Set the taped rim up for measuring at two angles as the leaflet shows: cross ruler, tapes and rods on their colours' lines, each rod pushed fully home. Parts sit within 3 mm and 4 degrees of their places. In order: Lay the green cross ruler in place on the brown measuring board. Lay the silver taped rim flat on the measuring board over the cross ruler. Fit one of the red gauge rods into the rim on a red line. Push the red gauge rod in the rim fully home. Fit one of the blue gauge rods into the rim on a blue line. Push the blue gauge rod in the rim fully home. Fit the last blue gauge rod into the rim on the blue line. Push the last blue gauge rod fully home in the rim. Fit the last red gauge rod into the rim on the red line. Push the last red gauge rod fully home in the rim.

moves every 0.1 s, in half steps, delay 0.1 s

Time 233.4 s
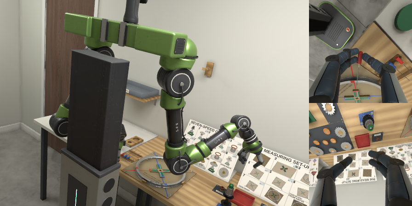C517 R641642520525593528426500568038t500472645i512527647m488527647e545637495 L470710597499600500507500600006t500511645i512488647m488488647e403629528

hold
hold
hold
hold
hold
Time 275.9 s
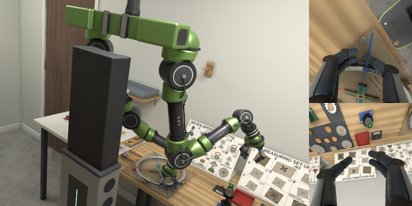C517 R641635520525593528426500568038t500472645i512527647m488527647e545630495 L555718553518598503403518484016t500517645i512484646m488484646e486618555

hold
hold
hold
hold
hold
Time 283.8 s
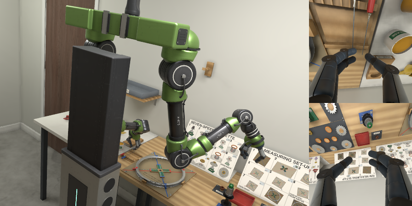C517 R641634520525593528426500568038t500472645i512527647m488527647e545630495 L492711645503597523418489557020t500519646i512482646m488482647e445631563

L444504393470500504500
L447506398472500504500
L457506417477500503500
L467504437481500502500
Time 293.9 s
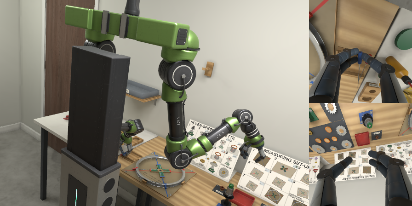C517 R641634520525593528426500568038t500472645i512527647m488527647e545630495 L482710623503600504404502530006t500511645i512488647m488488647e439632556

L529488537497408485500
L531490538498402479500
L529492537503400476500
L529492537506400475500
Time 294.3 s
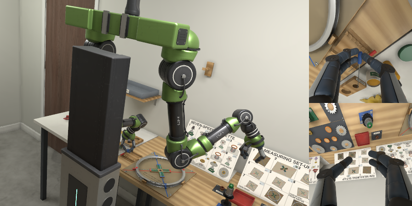C517 R641635520525593528426500568038t500472645i512527647m488527647e545630495 L487708629510599506402511481006t500511645i512488647m488488647e446631565

L529492537509400477500
L531492538510400482500
L533492536508400490500
L534492538503400495500
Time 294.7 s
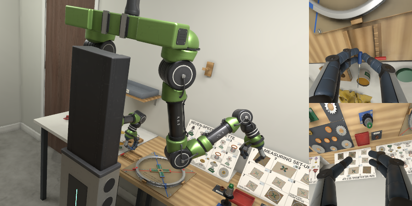C517 R641634520525593528426500568038t500472645i512527647m488527647e545630495 L494707637514597521438525426006t500511645i512488647m488488647e448630569

L534492538492400500500
L534492540481400502500
L534492542473400502500
L534492542471400500500
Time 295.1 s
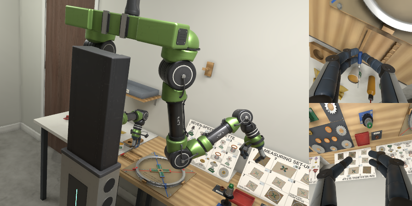C517 R641634520525593528426500568038t500472645i512527647m488527647e545630495 L500706644500598518491518402006t500511645i512488647m488488647e455626581

L532492542473398494500
L530490540477398491500
L528490539484398490500
L530490540490400492500
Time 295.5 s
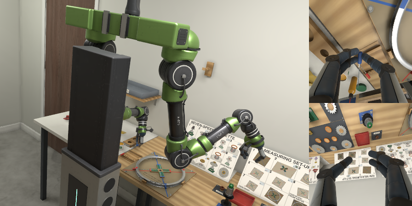C517 R641634520525593528426500568038t500472645i512527647m488527647e545630495 L505705650497600503543504410006t500511645i512488647m488488647e458621593

L531492538495400493500
L533492538499400496500
L533492538502400498500
L533492538502400498500
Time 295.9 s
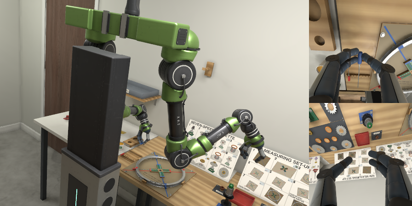C517 R641634520525593528426500568038t500472645i512527647m488527647e545630495 L511704657499600499587500450006t500511645i512488647m488488647e458621593

L531492538504400499500
L531492538504400499500
L531492536504406499500
L530494531504414499500
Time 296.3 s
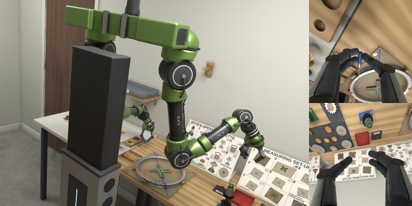C517 R641634520525593528426500568038t500472645i512527647m488527647e545630495 L518703664500600499599500515006t500511645i512488647m488488647e458622590

L523494526504430499500
L518494520504448501500
L510496512502470500500
hold
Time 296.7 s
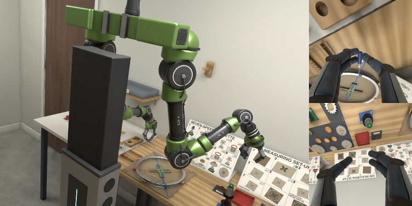C517 R641634520525593528426500568038t500472645i512527647m488527647e545630495 L521702668500600500589500547006t500511645i512488647m488488647e460622590

L498498500
hold
hold
hold
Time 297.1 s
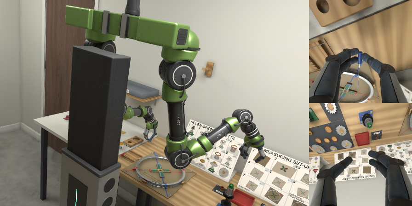C517 R641634520525593528426500568038t500472645i512527647m488527647e545630495 L522702668500600500587500549006t500511645i512488647m488488647e460622590

hold
R498504500 L498504500
R498516500e502516500 L498516500t500493497i500509496m500508497e502516502
R498532500e502534500 L498532500e502534502
R498540500e504546501 L498542498e500546500
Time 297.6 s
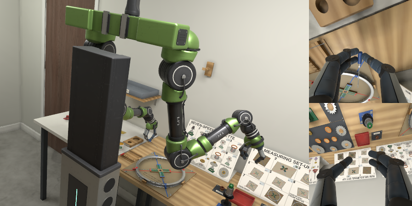C517 R641637520525593528426500568038t500472645i512527647m488527647e545632495 L521705668500600500587500549006t500511645i512488646m488488646e460624590

R498534500e504540501 L498536498e500540500
R498520500
L498506500
hold
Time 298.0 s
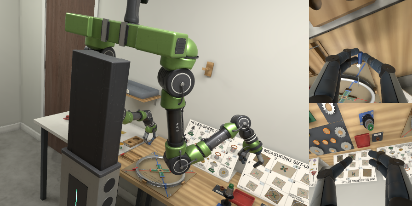C517 R641642520525593528426500567038t500472645i512527647m488527647e545637495 L522709668500600500587500549006t500511645i512489646m488489646e460630590

R497500497
hold
hold
hold
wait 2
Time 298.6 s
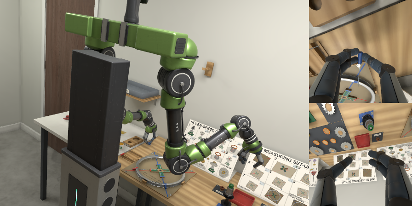C517 R641642520525593528426500568038t500472645i512527647m488527647e545637495 L522709668500600500587500549006t500511645i512489646m488489646e460629590

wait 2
L496506499
L494514499502502500500
L492524498502504500500
L490530498504506501500
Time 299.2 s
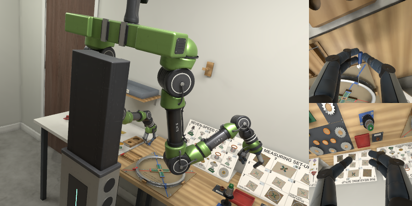C517 R641642520525593528426500568038t500472645i512527647m488527647e545637495 L521712668499600501588500548006t500511645i512489646m488489646e460629590

L490532498
L491530496502504500500
L495522497500504500500i500507497
L501514496500504500500
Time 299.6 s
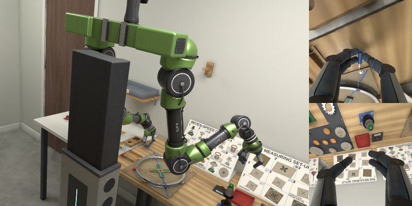C517 R641642520525593528426500568038t500472645i512527647m488527647e545637495 L520717668499600502589500546006t500511645i512489646m488489646e461629591

L506506493500504500500
L508502490500506500500
L511498488500506500500
L513498489500506500500
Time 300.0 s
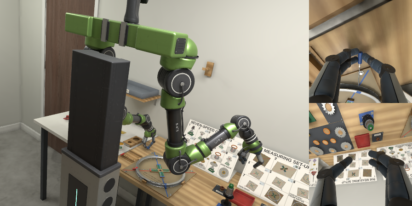C517 R641642520525593528426500568038t500472645i512527647m488527647e545637495 L522718667499600502590500543006t500511645i512489646m488489646e462628592

L512498490500506500500
L508498492
hold
L500498498
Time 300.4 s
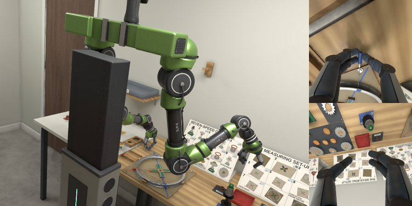C517 R641642520525593528426500568038t500472645i512527647m488527647e545637495 L523718666499600502591500541006t500511645i512489646m488489646e462628591

hold
hold
hold
L498498498
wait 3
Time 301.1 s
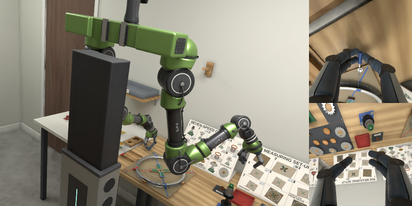C517 R641642520525593528426500568038t500472645i512527647m488527647e545637495 L523718666499600502591500541006t500511645i512489646m488489646e462628591

hold
L498498498500502500500
L501498496
L501498494
L502498492500502498500
L502498490
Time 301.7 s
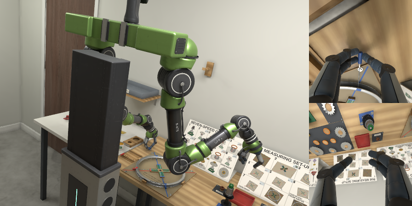C517 R641642520525593528426500568038t500472645i512527647m488527647e545637495 L524718665499600502592500540006t500511645i512489646m488489646e462628591

L503498488
L502498490
L500500492
hold
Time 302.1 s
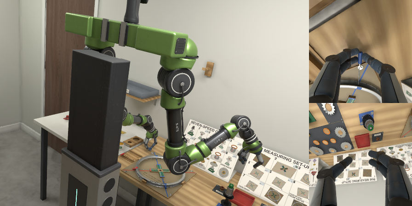C517 R641642520525593528426500568038t500472645i512527647m488527647e545637495 L524718663500600502592500539006t500511645i512489646m488489646e462629590

L499498496
hold
hold
hold
hold
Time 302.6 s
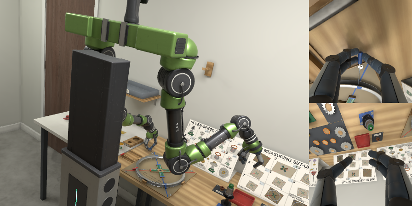C517 R641642520525593528426500568038t500472645i512527647m488527647e545637495 L524718663500600502592500539006t500511645i512489646m488489646e462629589

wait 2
L503498497
L506498491502504502500
L514498483502508502500
L522498476503514503500
L531498472504522501500
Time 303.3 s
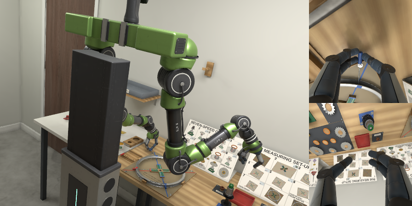C517 R641642520525593528426500568038t500472645i512527647m488527647e545637495 L527718661498600503593500535006t500511645i512489646m488489646e463629589

L536498467502530500500
L538498467502538500500
L538498467500544500500
L540500468498546500500t500493497i500505498m500509496
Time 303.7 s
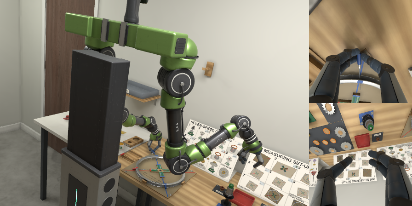C517 R641642520525593528426500567038t500472645i512527647m488527647e545637495 L532718656498600505599501515000t500506643i512494644m488483648e465628588

L540502470496546499500i500502500m500512496
L537502471494544499500t500498499
L528502476492540498500t500499500i500501500
L516502473492534498500t500501501i500499501m500502500
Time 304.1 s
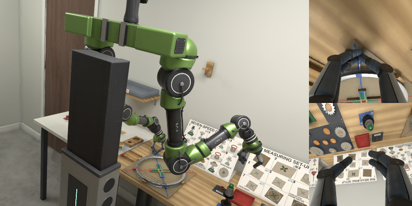C517 R641642520525593528426500568038t500472645i512527647m488527647e545637495 L539718651499600503599501489000t500504642i512494644m488491645e470625593

L508504473490526500500m500502500
L501506476492518500500
L498506479492512500500
L497506485496506501500i500501500
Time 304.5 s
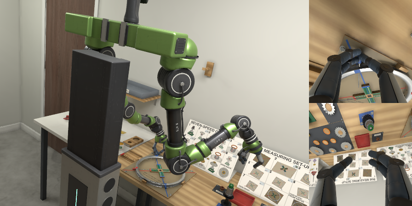C517 R641642520525593528426500568038t500472645i512527647m488527647e545637495 L541718648500600498597500475000t500505643i512493645m488491646e473622595

hold
hold
hold
hold
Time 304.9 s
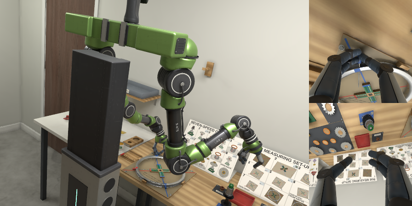C517 R641642520525593528426500568038t500472645i512527647m488527647e545637495 L541718647499600498597500474000t500505643i512493645m488491646e473622595

hold
hold
L494506490
L494506490500498500500
L490506488500494500500
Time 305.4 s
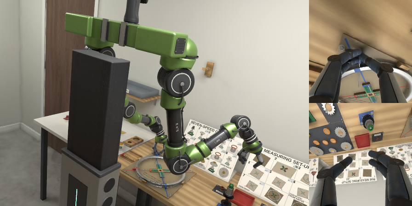C517 R641642520525593528426500568038t500472645i512527647m488527647e545637495 L541718647499600498597500474000t500505643i512494645m488491646e473623595

L489506487500488498500
L485506486500482500500
L485506486500478500500
L483506486500476500500
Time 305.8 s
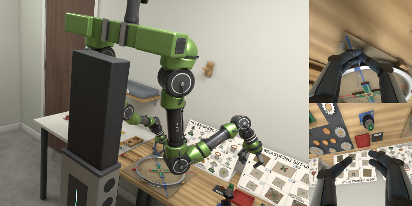C517 R641642520525593528426500568038t500472645i512527647m488527647e545637495 L540718646500600499598500481000t500505643i512494645m488491646e470626591

L482506488500474500500
L482506488500476500500
L484506488500478502500t500499500
L488506489498482502500t500502501i500497501m500499500
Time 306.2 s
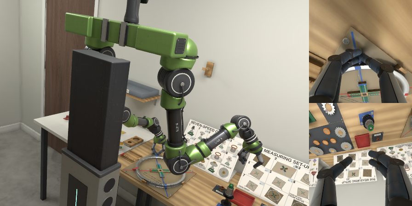C517 R641642520525593528426500568038t500472645i512527647m488527647e545637495 L538718645501600499600499495000t500505643i512494645m488491646e466629586

L490506492t500508502i500493501m500495501
L491506496500494502500t500512502i500490501m500492501
L492506498499496504500t500512502i500491501m500492501
L496502507500498508500t500509501m500495500
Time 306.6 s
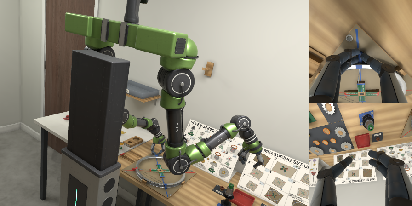C517 R641642520525593528426500568038t500472645i512527647m488527647e545637495 L537719644500600498600500501010t500514645i512487646m488486646e465630585

L499498514499498512500t500503500m500498500
L498496520500500518500
L497496522500500520500
L497496522500500520500
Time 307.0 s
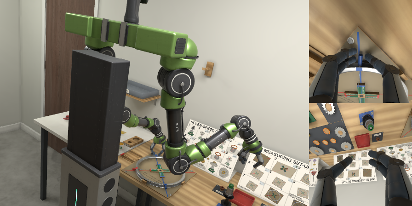C517 R641642520525593528426500568038t500472645i512527647m488527647e545637495 L537719646492600498600508502018t500518645i512483647m488483647e470626590

L498498518500500516500
hold
hold
hold
